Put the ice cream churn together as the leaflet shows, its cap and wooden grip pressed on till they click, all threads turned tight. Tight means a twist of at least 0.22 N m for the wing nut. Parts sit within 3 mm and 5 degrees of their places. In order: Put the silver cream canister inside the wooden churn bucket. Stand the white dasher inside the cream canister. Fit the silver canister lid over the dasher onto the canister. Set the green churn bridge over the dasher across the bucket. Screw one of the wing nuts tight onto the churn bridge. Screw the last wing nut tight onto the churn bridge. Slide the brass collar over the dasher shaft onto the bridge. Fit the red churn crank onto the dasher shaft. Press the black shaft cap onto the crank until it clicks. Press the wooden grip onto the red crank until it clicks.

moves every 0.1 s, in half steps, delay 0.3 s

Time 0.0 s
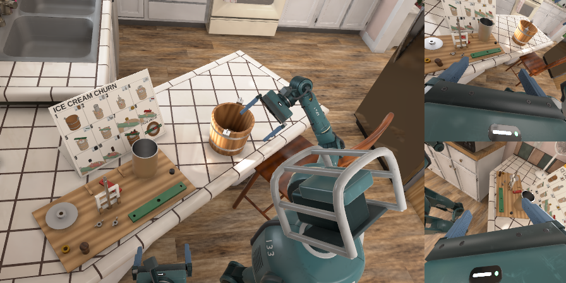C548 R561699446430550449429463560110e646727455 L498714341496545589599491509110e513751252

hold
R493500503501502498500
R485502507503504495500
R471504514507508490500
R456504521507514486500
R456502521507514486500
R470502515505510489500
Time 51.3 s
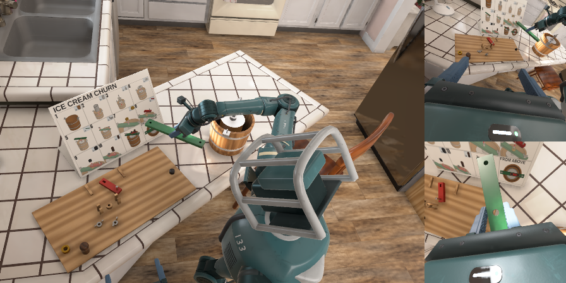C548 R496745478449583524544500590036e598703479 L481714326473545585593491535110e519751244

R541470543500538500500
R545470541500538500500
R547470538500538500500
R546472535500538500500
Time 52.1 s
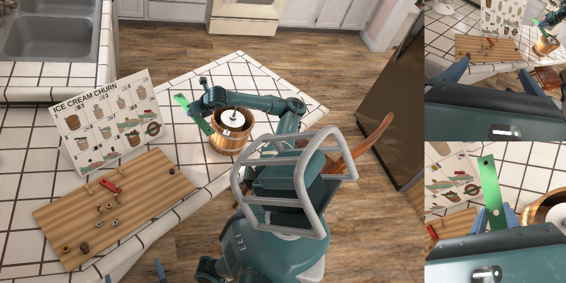C548 R514733496471583548586500552036e604704477 L481714326473545585593491535110e519751244

R557472523501538498500
R561470521501538498500
R563472517500538500500
R566472514500538500500
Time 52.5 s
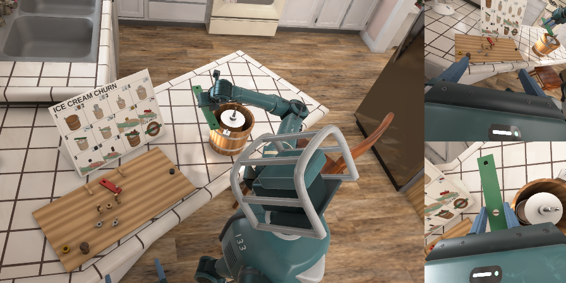C548 R526728501485583554597501525036e606706476 L481714326473545585593491535110e519751244

R568472511500538500500e520490492
R569472509500538500500e527478489
R564476506501534498500e531464487
R555482504501528498500e533458481 Le503498500
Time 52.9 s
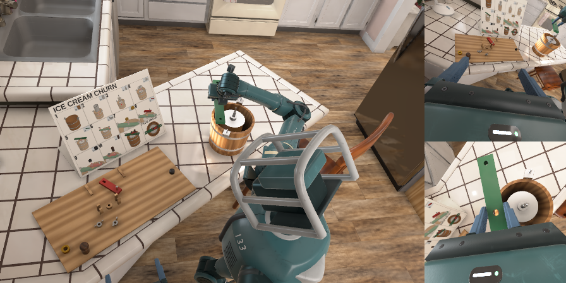C548 R540722505501583556600501497036e609705474 L481714326473545585593491535110e519751244

R542498503500522500500e533466481
R532516500500516500500e527476482
R517526500500510500500e523476484
R507530500e514474488
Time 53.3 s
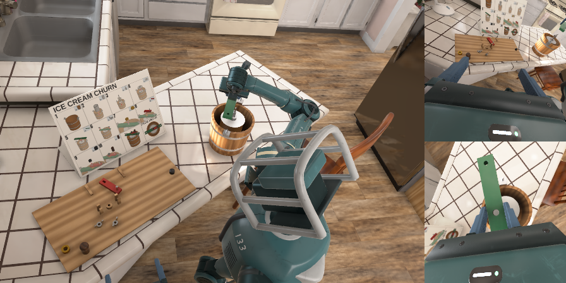C548 R554718507515583554596500473036e616698471 L481714326473545585593491535110e519751244

R501524498e511482491
R501516498e507486493
R500508500e503484495
R500504500e502488497
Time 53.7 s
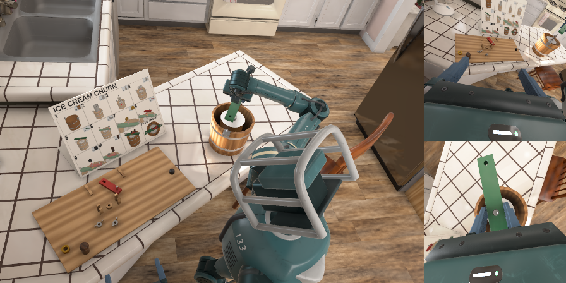C548 R557723507518583553594500467036e620693468 L481714326473545585593491535110e519751244

Re501494498
hold
hold
hold
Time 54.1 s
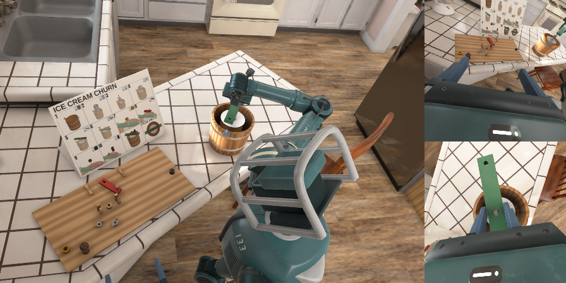C548 R557725507518583553595500467036e621691467 L481714326473545585593491535110e519750244

R501510498
R504520498e502486494
R504524498e506480492
R501524498e501486496
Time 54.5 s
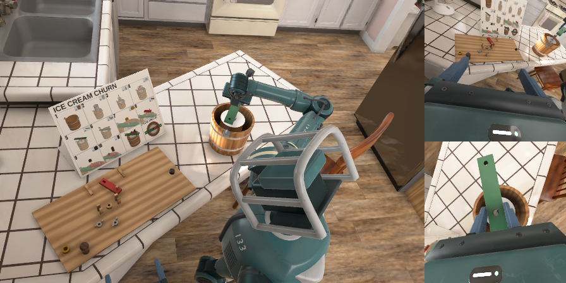C548 R557726507518583553594500467036e621691467 L481714326473545585593491535110e519750244

R500524497e498494499
R501524498
R500522500
R500522500
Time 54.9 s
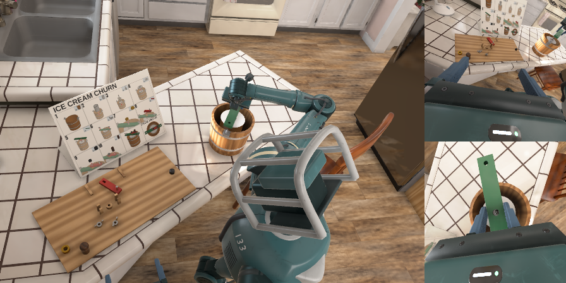C548 R557732507518583553594500467036e622688466 L481714326473545585593491535110e519750244

R498522499
R501524498
R500522500
R500520500
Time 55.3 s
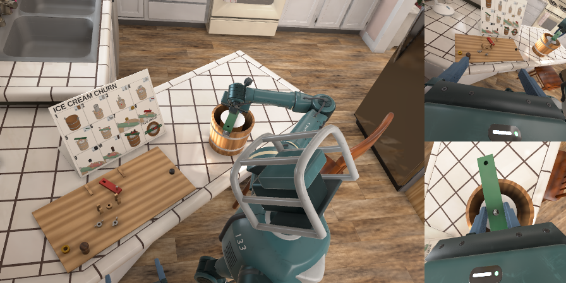C548 R557737507518583553594500467036e622687466 L481714326473545585593491535110e519750244

R498514499
R501510498
R501506498
hold
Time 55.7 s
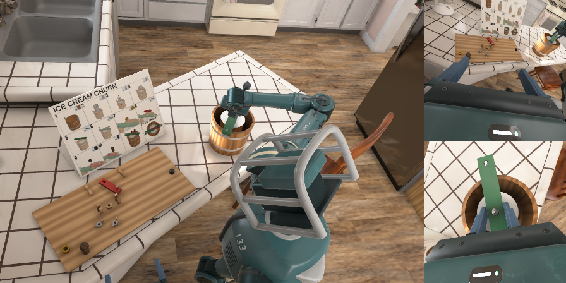C548 R557742507518583553595500467036e621687466 L481714326473545585593491535110e519750244

R500502500
hold
R500504500500502500521
hold
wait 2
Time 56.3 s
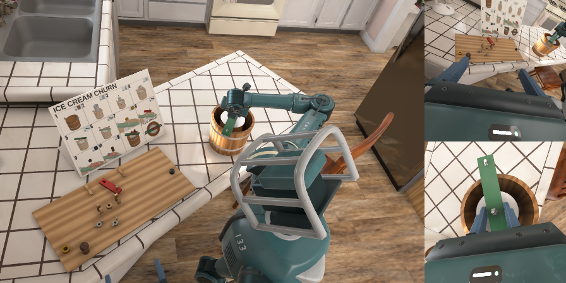C548 R557742507518583553594500467036e621687466 L481714326473545585593491535110e519750244

hold
hold
hold
hold
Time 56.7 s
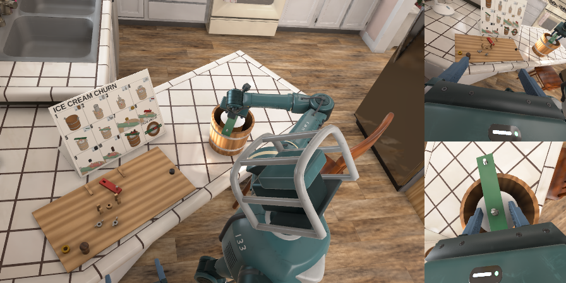C548 R557743507518583553594500467057e621687466 L481714326473545585593491535110e519750244

R500484500
R498466499500498500500
R493446495500496500500
R482434490498490499478
R465444480496482499500
R451464473494474501500e481514516
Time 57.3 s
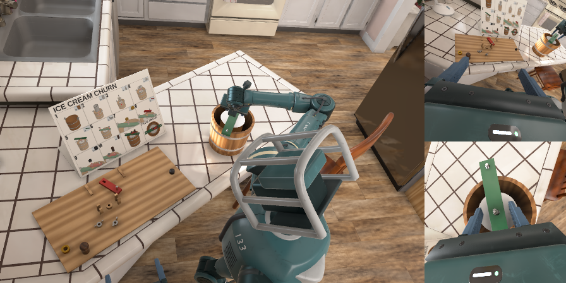C548 R557736506518583553595500468057e621687466 L481714326473545585593491535110e519750244

R441490466494468501500e476520520
R436506463492464501500e472514519
R433514460492464501500
R435516457493464500500
